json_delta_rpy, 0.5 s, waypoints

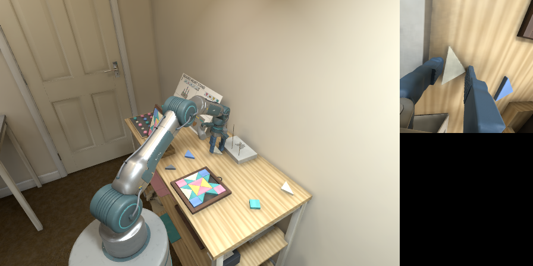R 694 45 23, -16 9 -98, -85 49 19, 48. Base. Camera -205 -511 840, 68 49 -55, 58 -82 -1

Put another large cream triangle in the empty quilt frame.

{"arm": {"position": {"x": 0.0, "y": 0.2, "z": 0.1}, "rotation": {"roll": 0.0, "pitch": 0.1, "yaw": 0.0}, "grip": 0.40}, "base": {"forward": 0.0, "left": -0.1, "turn_left": 0.0}}
